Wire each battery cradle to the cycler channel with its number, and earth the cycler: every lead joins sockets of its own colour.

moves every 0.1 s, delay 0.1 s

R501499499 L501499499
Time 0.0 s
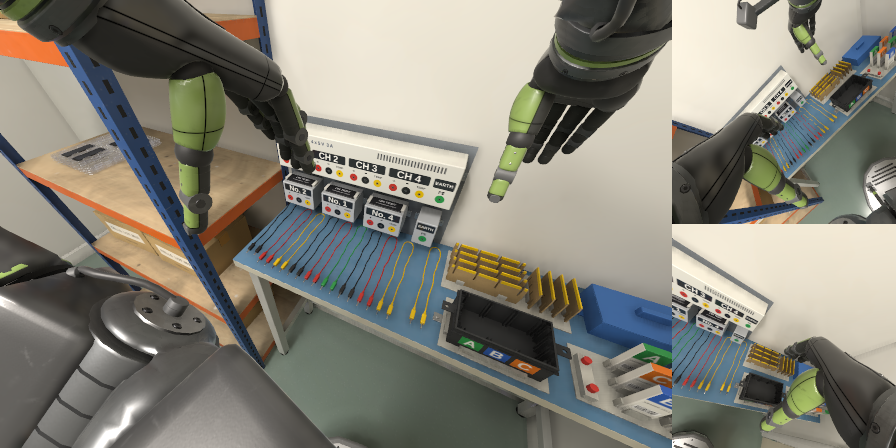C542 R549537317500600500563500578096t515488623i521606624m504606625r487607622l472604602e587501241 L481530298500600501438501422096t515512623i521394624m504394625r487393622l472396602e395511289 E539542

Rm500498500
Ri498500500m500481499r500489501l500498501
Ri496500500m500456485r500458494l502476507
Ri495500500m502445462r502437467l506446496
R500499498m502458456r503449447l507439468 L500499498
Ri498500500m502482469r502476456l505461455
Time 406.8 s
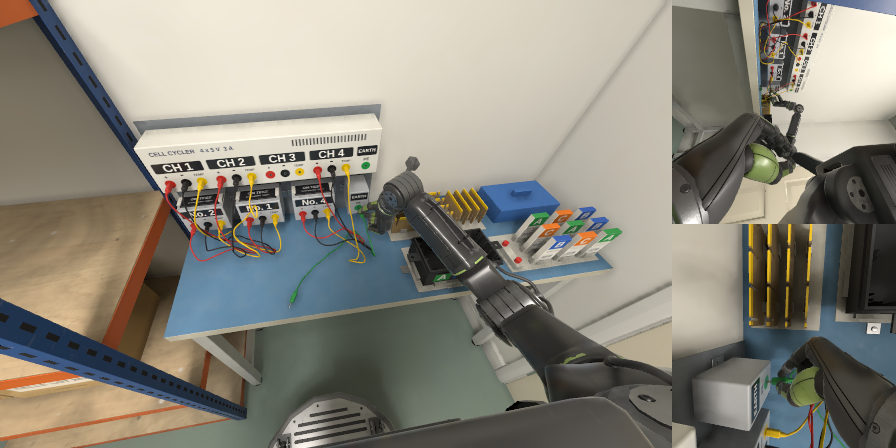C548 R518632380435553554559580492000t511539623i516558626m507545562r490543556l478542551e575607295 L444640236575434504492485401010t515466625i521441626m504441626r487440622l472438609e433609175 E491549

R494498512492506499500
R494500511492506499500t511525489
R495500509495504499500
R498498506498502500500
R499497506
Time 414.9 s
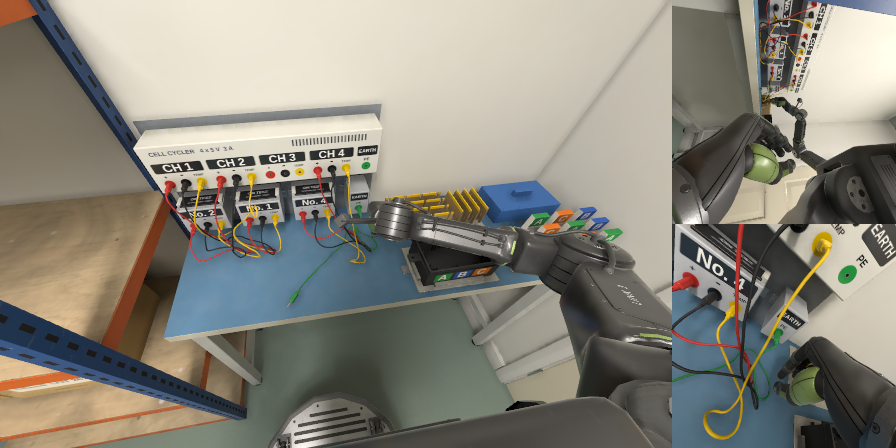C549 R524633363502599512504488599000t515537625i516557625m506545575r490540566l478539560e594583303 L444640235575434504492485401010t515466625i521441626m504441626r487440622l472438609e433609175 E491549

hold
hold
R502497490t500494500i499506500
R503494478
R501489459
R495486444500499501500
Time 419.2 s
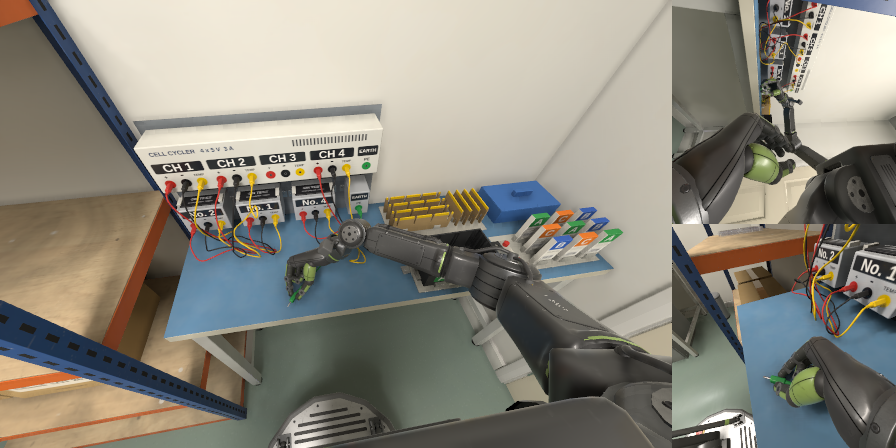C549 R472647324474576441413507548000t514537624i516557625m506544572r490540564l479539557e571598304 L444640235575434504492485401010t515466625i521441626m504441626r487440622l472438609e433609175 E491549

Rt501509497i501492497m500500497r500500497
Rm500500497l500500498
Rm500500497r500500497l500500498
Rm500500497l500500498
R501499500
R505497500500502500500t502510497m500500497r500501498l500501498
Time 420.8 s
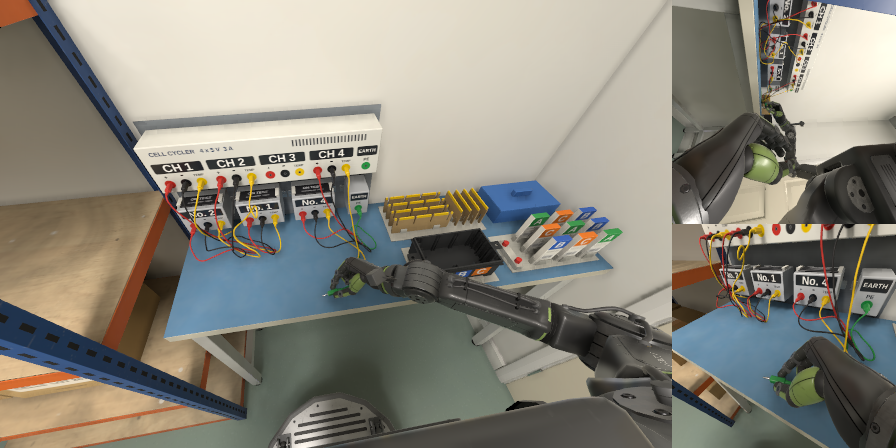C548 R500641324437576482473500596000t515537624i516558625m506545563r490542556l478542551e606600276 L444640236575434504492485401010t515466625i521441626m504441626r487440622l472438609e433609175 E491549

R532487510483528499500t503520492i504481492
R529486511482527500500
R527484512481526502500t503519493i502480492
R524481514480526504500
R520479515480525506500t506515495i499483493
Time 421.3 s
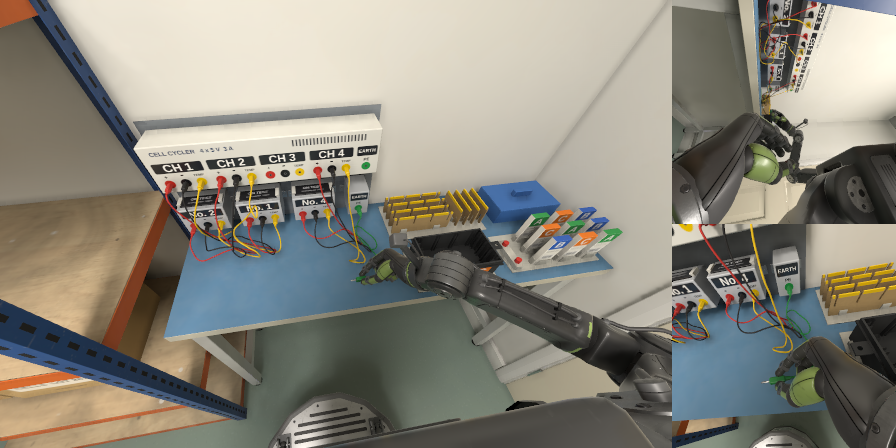C548 R516635328432573492517526595000t513539623i521557626m506545563r490543556l478542551e611597270 L444640236575434504492485401010t515466625i521441626m504441626r487440622l472438609e433609175 E491549

R516478515480524509500t507517494i501481492
R513478516481524511500t507516494i502483493
R510477518482523512500t506510497i501489496m500501499r500500499
R508476518483523514500t503508497i501491497e497497510
R506476519484523516500
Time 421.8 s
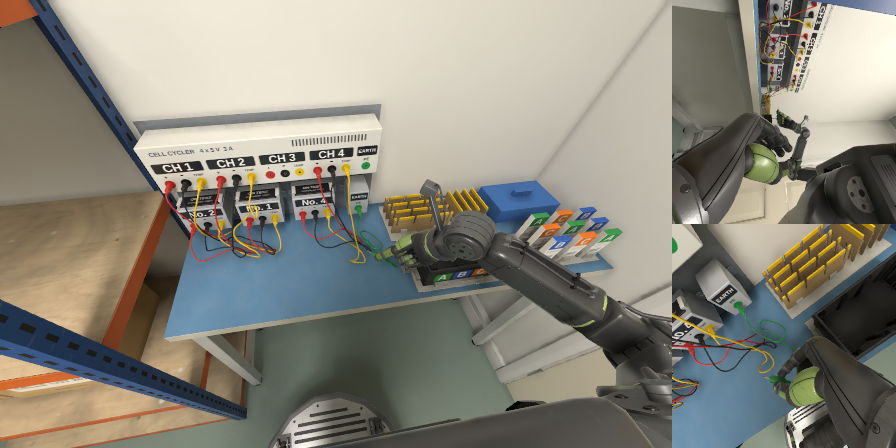C548 R526622337419558503548565559000t516537624i517558626m506545563r490543556l478542551e610595274 L444640236575434504492485401010t515466625i521441626m504441626r487440622l472438609e433609175 E491549

R504476519486523517500
R501477520487523518500t501510497
R498477521489524518500t500509497
R496478522491524519500
R495478523493524519500
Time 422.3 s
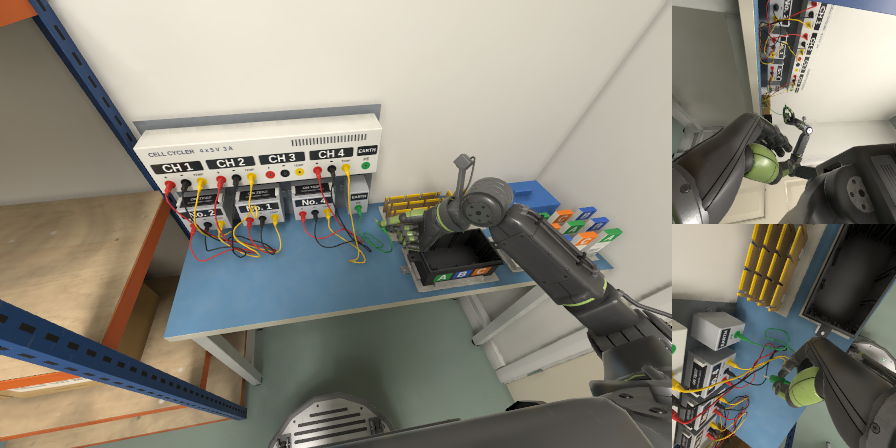C549 R527608349410533528539590519000t516537624i516558626m506546562r490543556l478542551e607597277 L444640236575434504492485401010t515466625i521441626m504441626r487440622l472438609e433609175 E491549

R493478528496519515500
R491478534498513510500
R490482539499507505500
R490488540
R493494532
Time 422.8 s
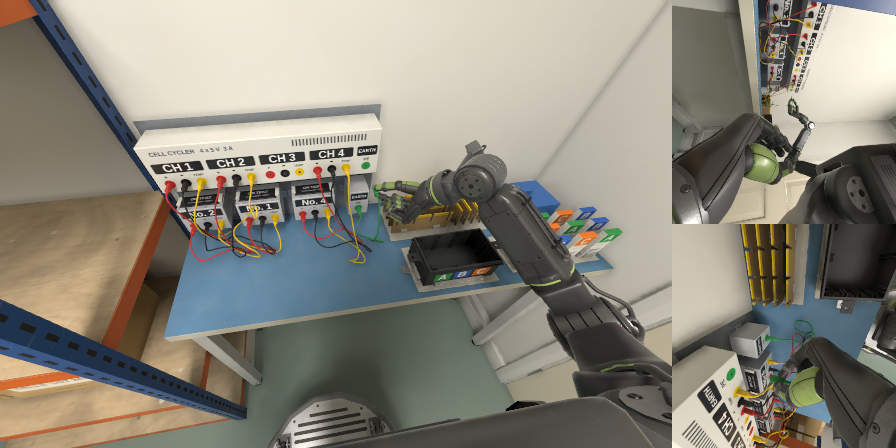C549 R524596366416515552520598503000t516537624i516558626m506546562r490543556l478542551e597600287 L444640236575434504492485401010t515466625i521441626m504441626r487440622l472438609e433609175 E491549

R496498521t502511497i502489496
R498500510t501509498i501491497
hold
hold
hold
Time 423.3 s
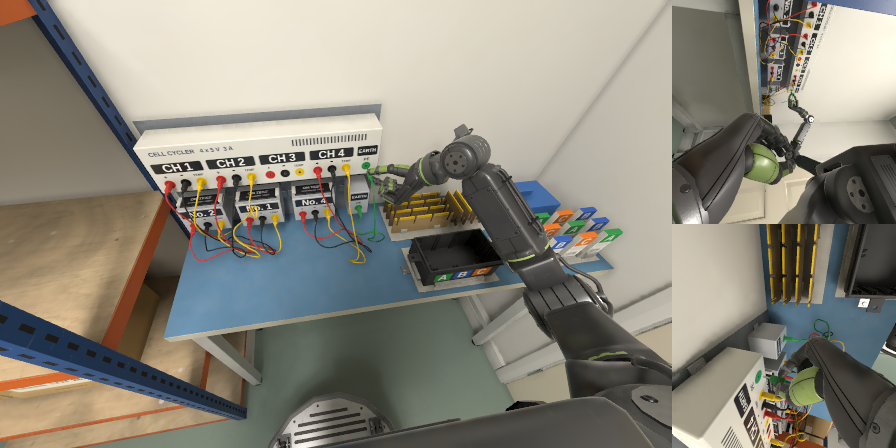C549 R521595376416516552520598503000t516537624i516558625m506546562r490543556l478542551e591599293 L444640235575434504492485401010t515466625i521441626m504441626r487440622l472438609e433609175 E491549

R500498500
R499497502
R499498503
R499499503
R499499504
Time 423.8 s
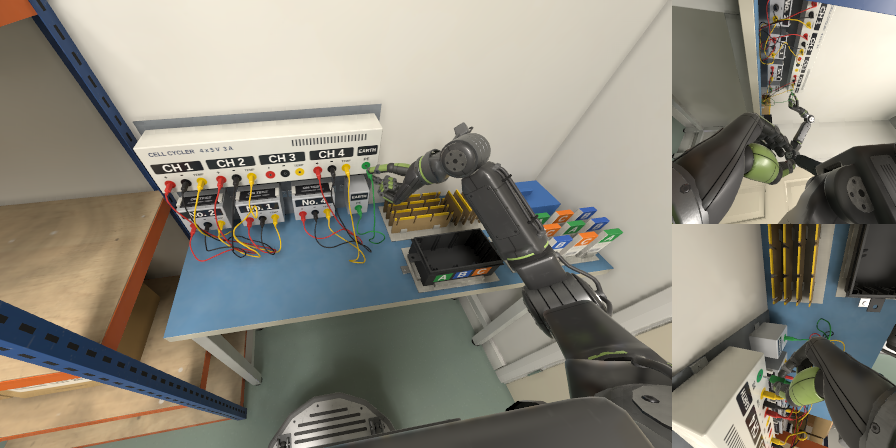C549 R521595376416516553520598503000t516537624i516558626m506546562r490543556l478542551e591598294 L444640235575434504492485401010t515466625i521441626m504441626r487440622l472438609e433609175 E491549

R499499505
R499500505
R499500505
R499499503
hold
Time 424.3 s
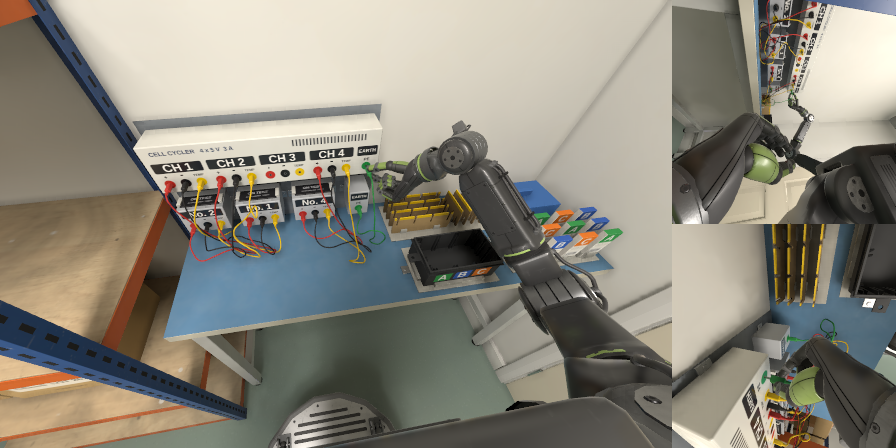C549 R521595378416516552520598503000t515537624i516558626m506546562r490543556l478542551e590598295 L444640235575434504492485401010t515466625i521441626m504441626r487440622l472438609e433609175 E491549

Rt502511496i502489496
Rt502513495i503487495
Rt502517493i503482493m500499501
R499500503499500499500t503524490i504475489
R499499504497501499500t504526489i505472487
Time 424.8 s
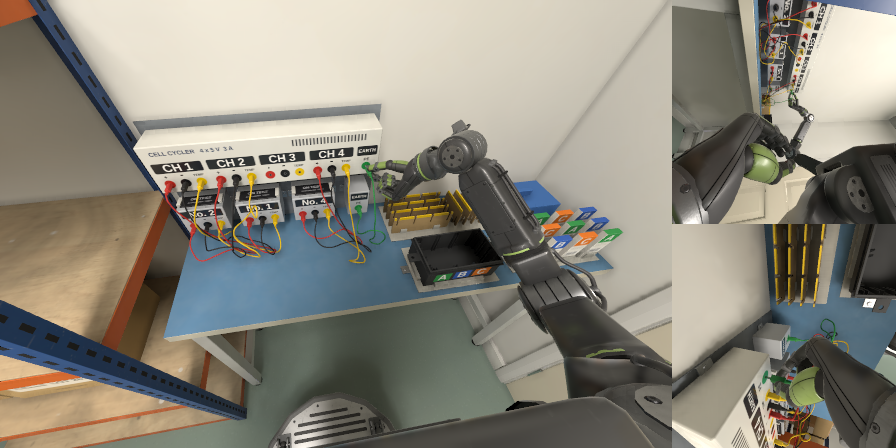C549 R521594379416516552520598503000t515538624i516558625m506545562r490543556l478542551e589598296 L444640235575434504492485401010t515466625i521441626m504441626r487440622l472438609e433609175 E491549

R498498506494502499500t504523490i505475488
R497497508492502499500t505526489i505472487
R496497510490503499500
R495497510489503498500
R495497510490503498500
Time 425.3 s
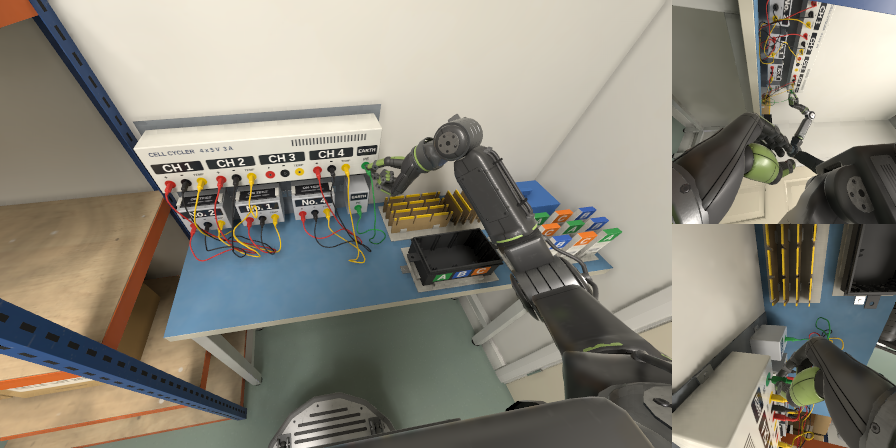C548 R520594381418524552522597490000t512539623i516558626m506545563r490543556l478542551e586595301 L444640236575434504492485401010t515466625i521441626m504441626r487440622l472438609e433609175 E491549

R495497511492502499500t509523489
R495497510
R497497509499501500500
R499497509t512520491i506470486
R499497509
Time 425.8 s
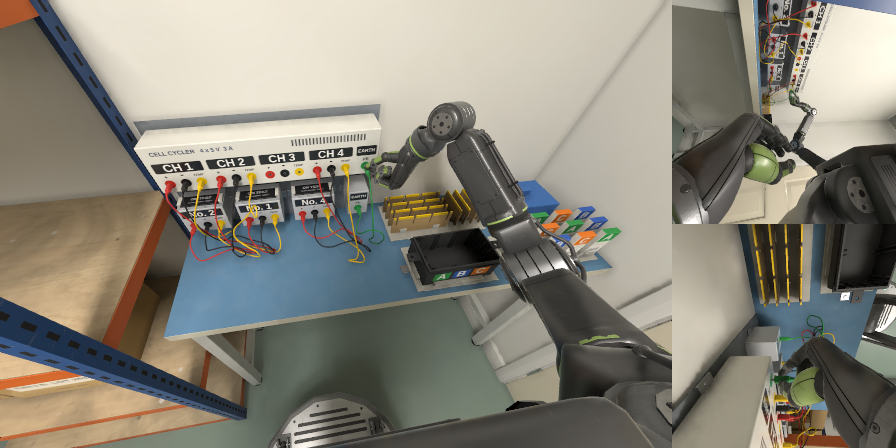C548 R520594383420532551524595478000t509542622i515560626m506545563r490543556l478542551e582591307 L444640236575434504492485401010t515466625i521441626m504441626r487440622l472438609e432609176 E491549

R498497509t509522491
R496497509
R495497508
R494498507
R494498507
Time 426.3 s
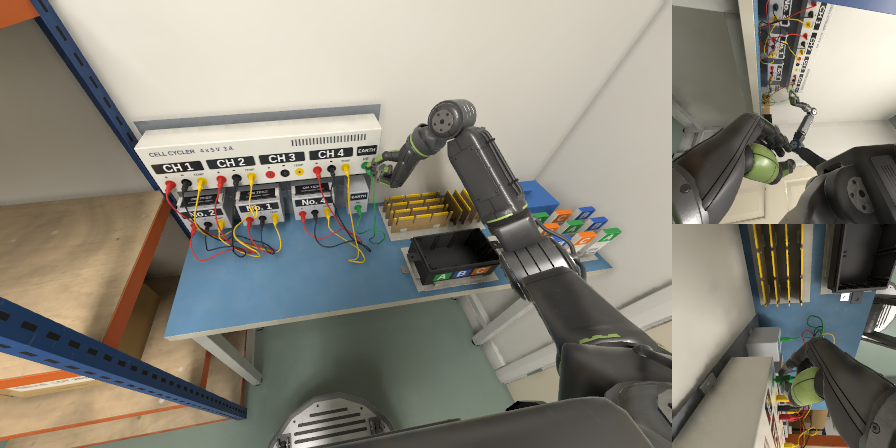C548 R520593383420533551524594477000t507543621i515561626m506545563r490543556l478542551e581590307 L444640236575434504492485401010t515466625i521441626m504441626r487440622l472438609e432609176 E491549

hold
hold
R497499504t506511496i503484494
R499499500t500499500i500499500
R500499500t500498500i500502500
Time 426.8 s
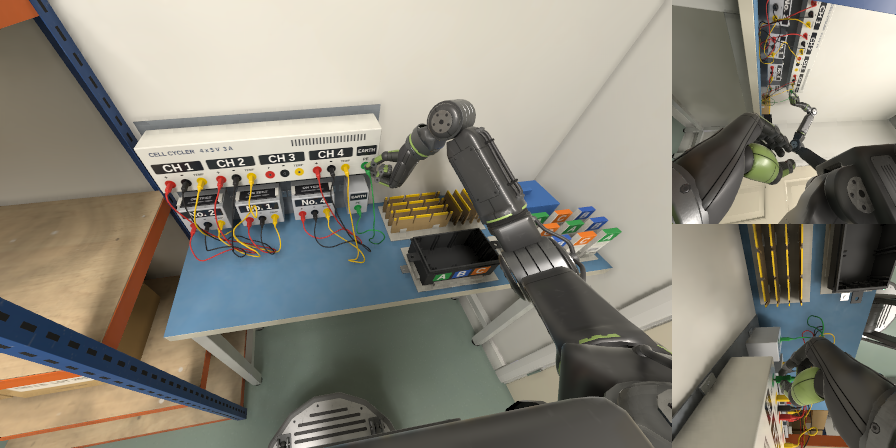C548 R520594383420533551524594477000t507543621i515561626m506545563r490543556l478542551e581590307 L444640236575434504492485401010t515466625i521441626m504441626r487440622l472438609e432609176 E491549

R500500499t500497500i499503500
R500499498
R503498496
R509496492e511498495
R514494487500498499500
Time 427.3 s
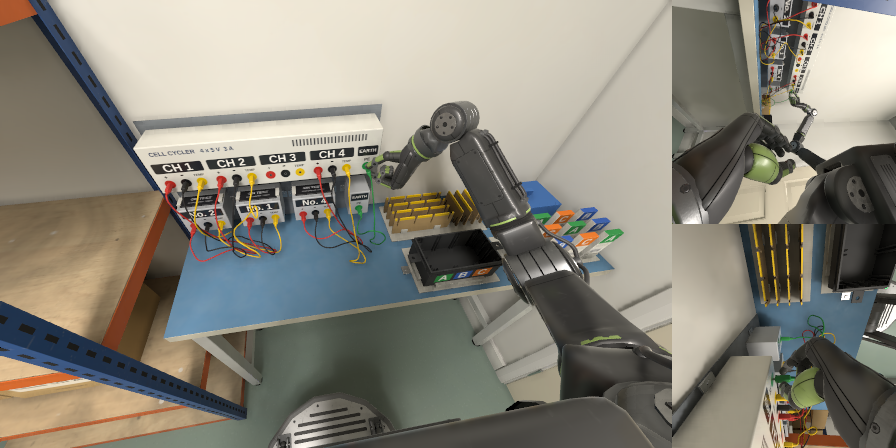C549 R521593381420531551523595478000t507540622i515565627m506545563r490543556l478542551e584591305 L444640235575434504492485401010t515466625i521441626m504441626r487440622l472438609e433609175 E491549

R514493485501488493500t501498501i500498500m500500502r500499501l500499501
R511494486503476485500t504496502i500497499m500499505r500499502
R507494488505469479500t506495502i501497499m500499504r500498506l501498505
R502495490506465476500t506496502i501497499m500499507r500499504l501499504e502470515
R498497491508465474500t504497501r500499503e503464515
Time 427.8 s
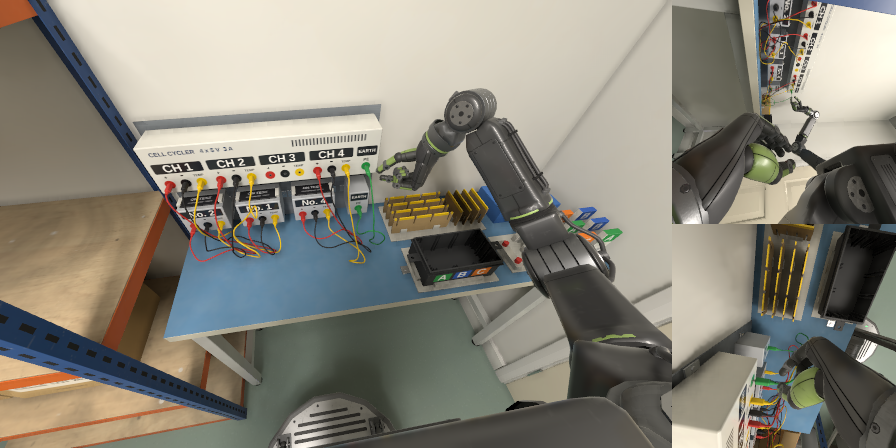C549 R527591374416545529545589493001t511537623i515562626m506544567r490541558l478540553e589585305 L444640235575434504492485401010t515466625i521441626m504441626r487440622l472438609e433609175 E491549

R496498491510465473500m500500505r500498503l501499503e503463513
R494498490512466473500r500498503e501465511
R492499489513468473500m500500502r500499503l500499503e498473509
R489500489516469473500
R488502489519470472500r500501501
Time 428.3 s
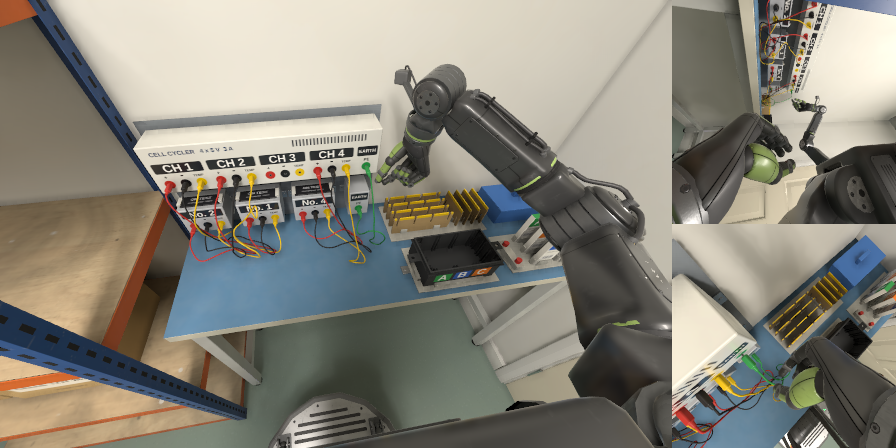C549 R526592368438578496570559541003t514534624i516561626m506543573r490539563l479539557e590567312 L444640235575434504492485401010t515466625i521441626m504441626r487440622l472438609e433609175 E491549

R487503489522472473500r500501501l500501501
R487504490522473474500r500501501
R486506492519470478500
R486508494513467481500r500500501
R488511500507468484500e505495498
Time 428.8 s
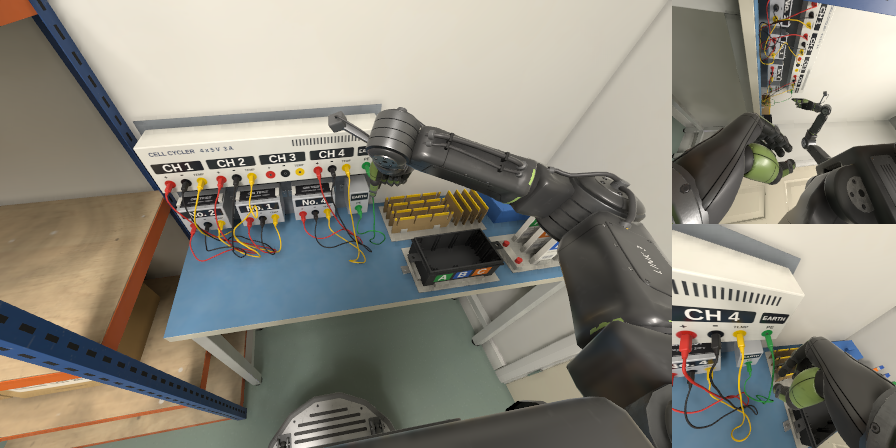C549 R520595363487599510545497589003t514534624i516561626m506543574r490540565l478539559e588564314 L444640235575434504492485401010t515466625i521441626m504441626r487440622l472438609e433609175 E491549

R490513506504473488500t501503500i500496500
R494516509502484493500t501505499i500495499
R497518510500494498500t500503500i500496500
R498516511t501505498i501494498r500500499
R498511511t500500501i500500501r499500500
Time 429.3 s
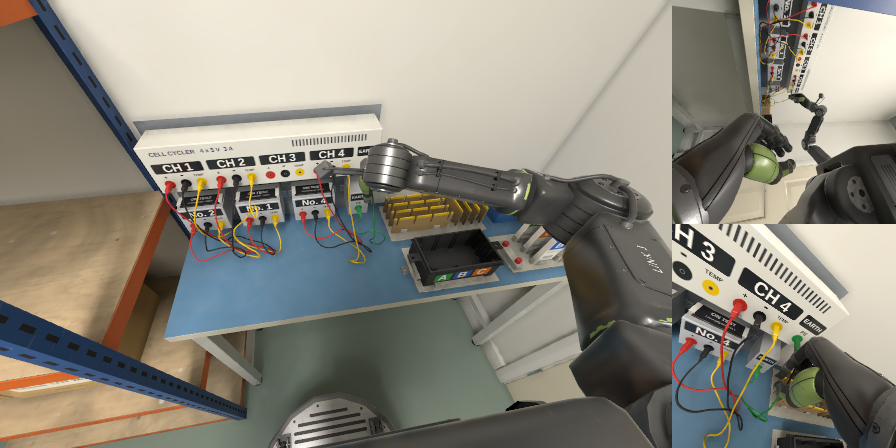C549 R516601365501599516506484599000t515537624i516557625m506543574r490540566l478539559e589564313 L444640235575434504492485401010t515466625i521441626m504441626r487440622l472438609e433609175 E491549

R498506512t501505499i501495498m500501500r500500499l500500499
R498503513t500498501i500502501m500501502r500500501l501500500
R498502514m499501502
R498502516i499503501l500500501
R498503516m499504505
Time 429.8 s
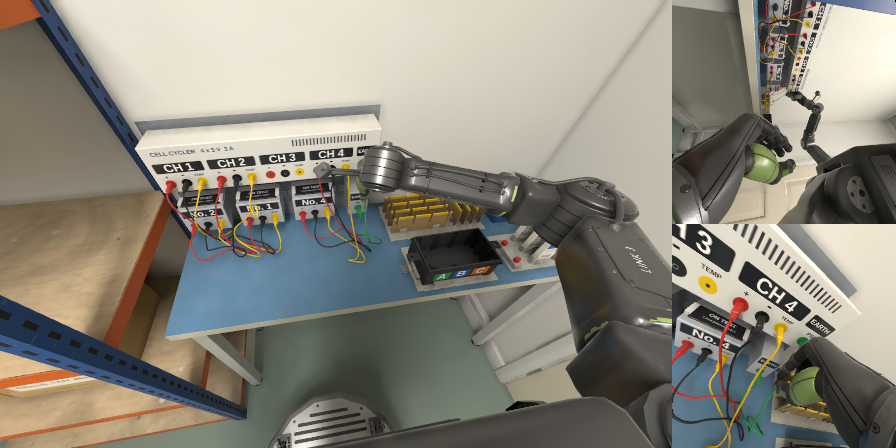C548 R515605370501599517506483598000t516539624i517554625m507540570r490540566l479539559e587566315 L444640236575434504492485401010t515466625i521441626m504441626r487440622l472438609e433609176 E491549

R497504517m499506507
R499502517m498507509
R501500517m498509511
R501498516m498510513
R499495516m498511514
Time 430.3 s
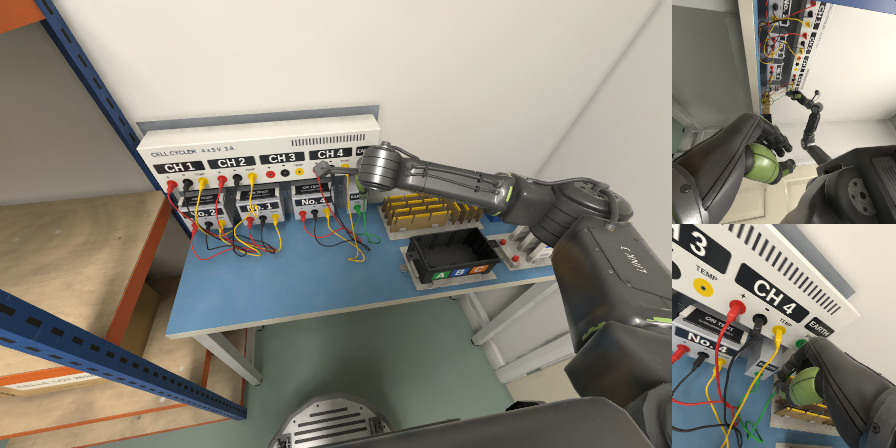C548 R515605374500598519507481598000t515537624i516556625m507537564r490540567l478539560e586567317 L444640238575434504492485401010t515466625i521441626m504441626r487440622l472438609e432609178 E491549

R499502505499500500500m498512515
R500502504500500500500m498512514
R500500507m498511512
hold
Rm498510510
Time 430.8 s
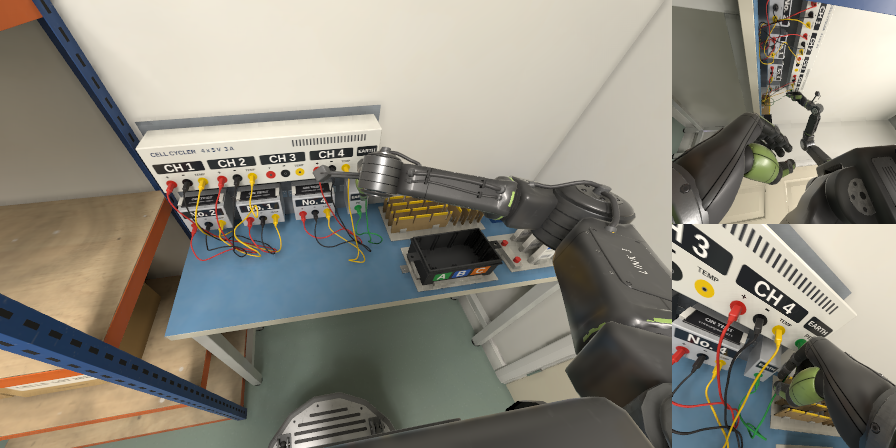C548 R515605372500598522508478597000t515537624i516556626m507541571r490540567l478539560e587567315 L444640237575434504492485401010t515466625i521441626m504441626r487440622l472438609e432609177 E491549

R499498510m499511510
R499498510m499511510
R499498509m500511510
R500498509m499511510
R500498508
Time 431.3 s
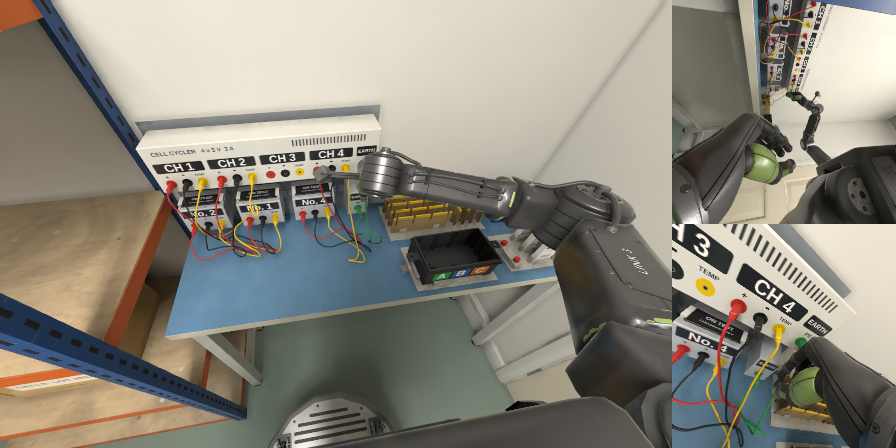C548 R515605371500598521508479597000t515537624i516556626m506543574r490540567l478539560e587567315 L444640237575434504492485401010t515466625i521441626m504441626r487440622l472438609e432609177 E491549

R501498508
R500498508
R499498508m501509507
R499498507
R500498507
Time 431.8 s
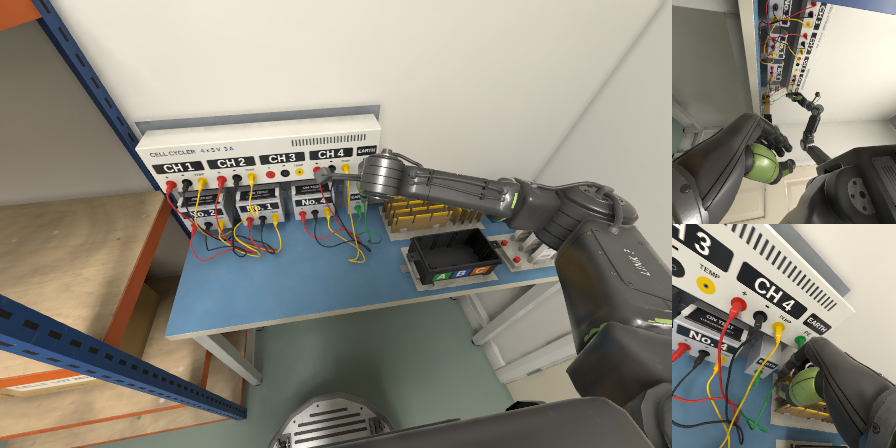C548 R515605370500598521508479597000t515537624i516556626m505545576r490540567l478539560e587567315 L444640237575434504492485401010t515466625i521441626m504441626r487440622l472438609e432609177 E491549

hold
R504497505
R505496501
R510493496496499500500m499505504
R516488490495499499500
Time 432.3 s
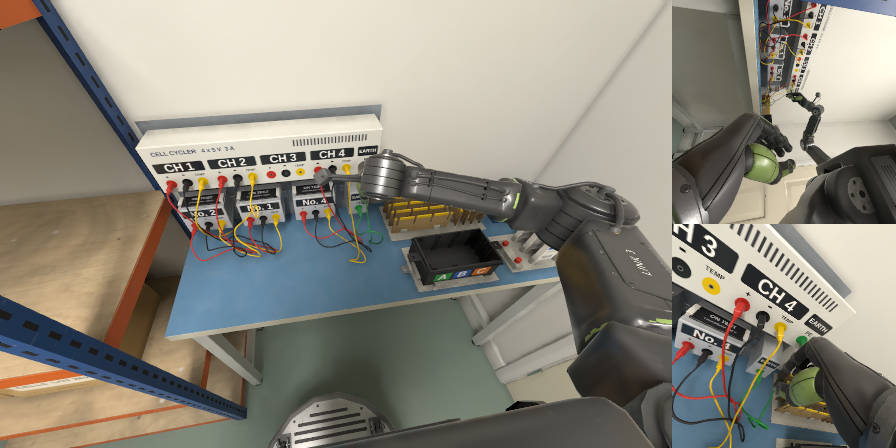C548 R516605368501598521507479598000t515537624i516556626m506549579r490540567l478539560e588567314 L444640236575434504492485401010t515466625i521441626m504441626r487440622l472438609e433609176 E491549

R521482489495499499500m499501501
R522480491495499500500m500496497
R518482496m500494495
R512488498498500500500m501494495
R506494500
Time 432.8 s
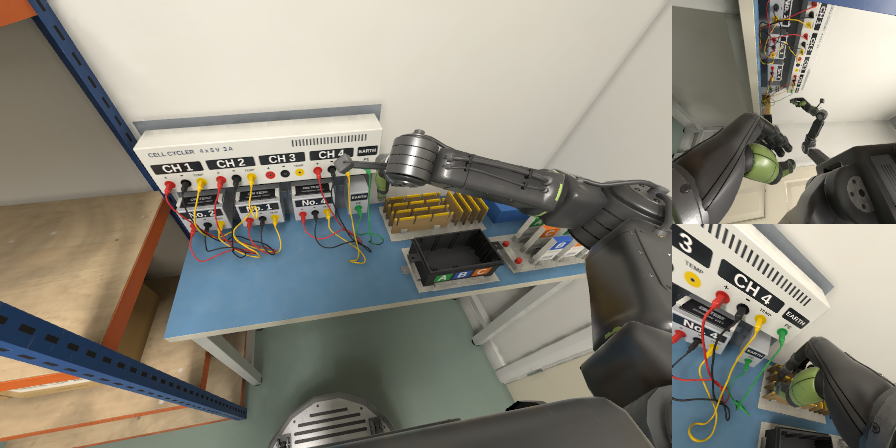C549 R525597363501599514505486599000t515537624i516556626m505548579r490540567l478539560e596563309 L444640235575434504492485401010t515466625i521441626m504441626r487440622l472438609e433609175 E491549

hold
Rm500499499
Rm500499499
Rm500499499
Rm500499499
R499499499
hold
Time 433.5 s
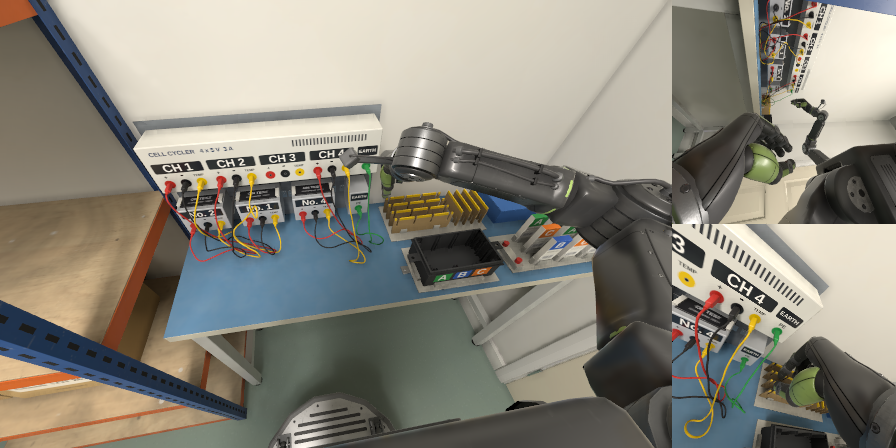C549 R527596363501599513505487599000t515537624i516556626m506544575r490540567l478539560e598562308 L444640235575434504492485401010t515466625i521441626m504441626r487440622l472438609e433609175 E491549

R499499500
hold
hold
R503497491t500497500i500503500e505496497
R509493480t500492500i499508500e512493492
R524488466e528492479
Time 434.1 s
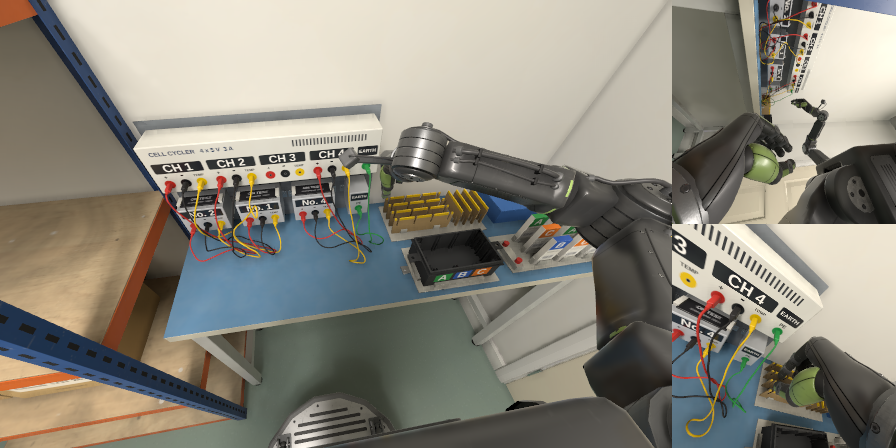C549 R527595361501599513505487599000t515537624i516557625m506544575r490540567l478539560e598561307 L444640235575434504492485401010t515466625i521441626m504441626r487440622l472438609e433609175 E491549

R538484457e539489466
R548482456499500500500
R549483460498501500500
R538487471
R525491482499500500500
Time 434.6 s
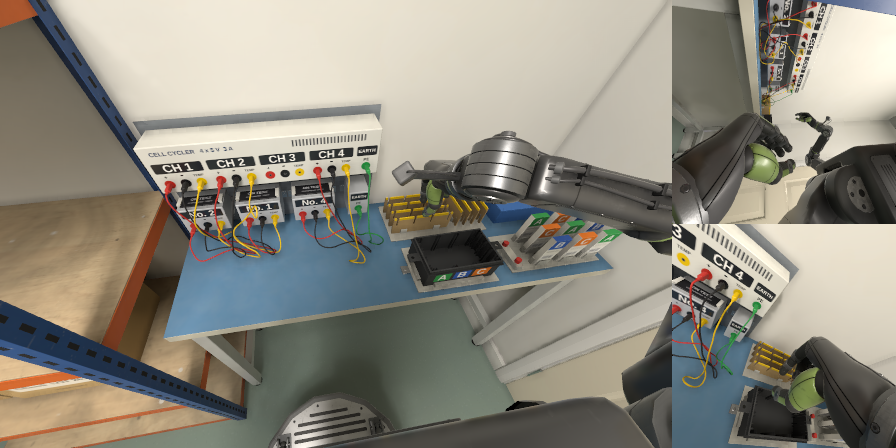C549 R546588342501599513506487599009t515530624i515564625m506544575r490540567l478539560e617555289 L444640236575434504492485401010t515466625i521441626m504441626r487440622l472438609e433609175 E491549

R511496493
hold
R499500501
hold
hold
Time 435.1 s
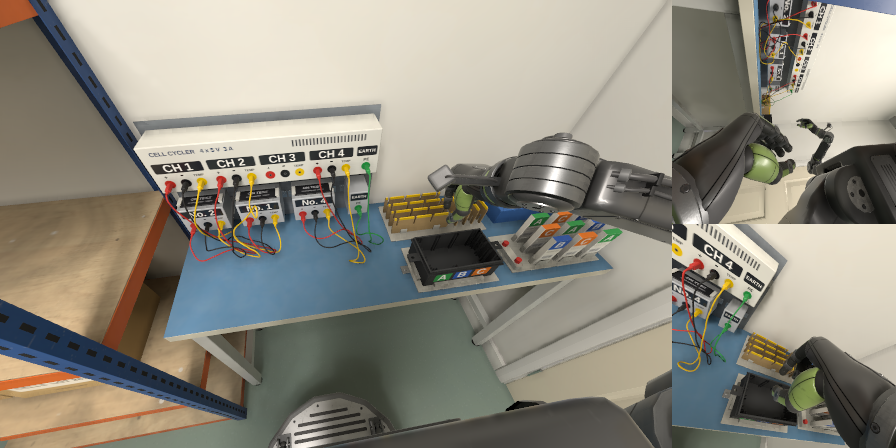C549 R553586336501599512506488599009t515530624i515564625m506544575r490540567l478539560e623553280 L444640236575434504492485401010t515466625i521441626m504441626r487440622l472438609e433609175 E491549

hold
hold
hold
hold
hold
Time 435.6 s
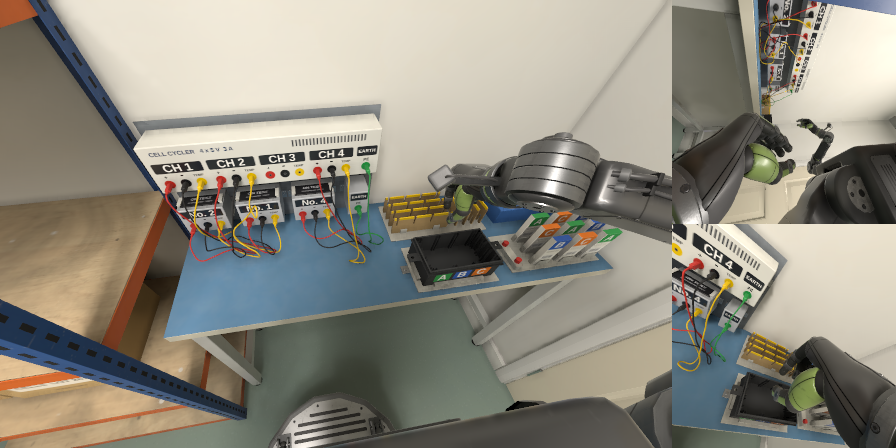C549 R553586336501599512506488599009t515530624i515564625m506544575r490540567l478539560e623553280 L444640236575434504492485401010t515466625i521441626m504441626r487440622l472438609e433609175 E491549

hold
hold
hold
hold
hold
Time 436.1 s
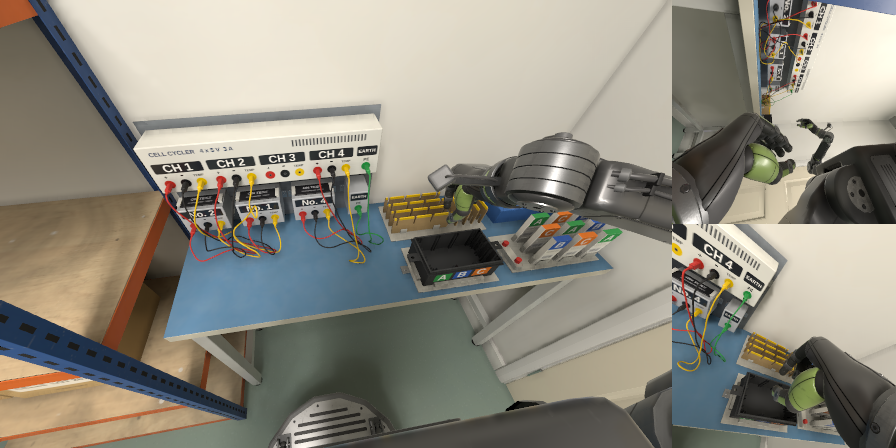C549 R553586336501599512506488599009t515530624i515564625m506544575r490540567l478539560e623553280 L444640236575434504492485401010t515466625i521441626m504441626r487440622l472438609e433609175 E491549

done
